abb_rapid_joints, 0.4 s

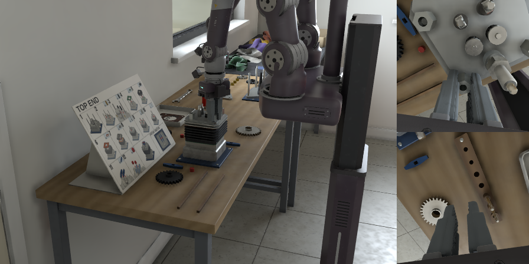R joints -4 7 38 104 0 31 109, 383 -165 216, 0 0 -100, 97 -26 0, 17. L joints -21 13 31 125 0 11 162, 298 99 172, -1 0 -100, -63 -78 0, 16. Torso joints 837. Base. Camera -159 1514 694, 32 -88 -36, -94 -34 0
T_ROB_R: MoveAbsJ [-4.1,6.9,38.1,104.4,0.5,30.7,108.7], vmax, fine, tool0;
T_ROB_R: g_MoveTo 16.9;
T_ROB_L: MoveAbsJ [-20.7,12.8,31.3,125.0,-0.1,11.4,162.0], vmax, fine, tool0;
T_ROB_L: g_MoveTo 15.8;
Set_torso [836.9];
Set_base [0.0,0.0,0.0];

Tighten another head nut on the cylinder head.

T_ROB_R: MoveAbsJ [0.9,11.4,39.1,101.3,0.2,28.6,53.9], vmax, fine, tool0;
T_ROB_L: MoveAbsJ [-20.8,12.7,31.3,125.2,-0.6,11.0,118.8], vmax, fine, tool0;
T_ROB_L: g_MoveTo 0.0;
Set_base [0.1,0.0,0.0];
